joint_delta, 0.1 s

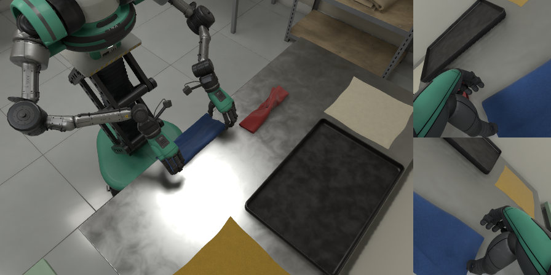R joints 59 46 -76 105 30 -66 65, 525 -134 52, 0 0 -100, 100 1 0, 72, tips 15 3 124, 21 90 125, 4 90 125, -12 91 122, -27 92 108. L joints 40 35 -51 103 22 -74 51, 532 119 53, 0 -2 -100, -100 0 0, 72, tips 15 -3 125, 21 -90 125, 4 -90 126, -13 -91 122, -28 -93 108. Torso joints 290. Base. Camera 1022 -481 1042, -39 42 -82, 73 68 0

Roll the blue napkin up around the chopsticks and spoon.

R500499501497502500498501t500499500i500500500m500500500r500500500l500500500 L498500499500496503502501t500500500i500500500m500500500r500500500l500500500 B500500500
